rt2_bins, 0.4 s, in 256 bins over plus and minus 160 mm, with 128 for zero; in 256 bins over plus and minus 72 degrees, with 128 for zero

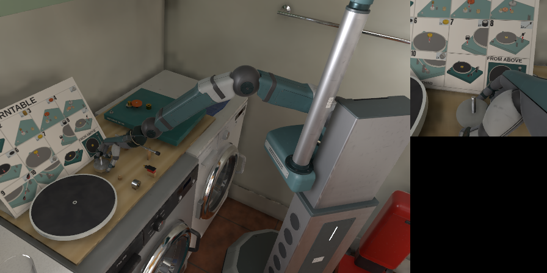R 212 784 890, -38 50 -78, 80 60 0, 33, tips 15 13 124, 15 79 125, 6 44 70. Base. Camera -662 705 1678, 75 -26 -60, -26 -96 9

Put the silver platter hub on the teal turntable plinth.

0 129 128 138 128 128 128 206 128 129 128 128 127 128 128 128 125 128 128 128
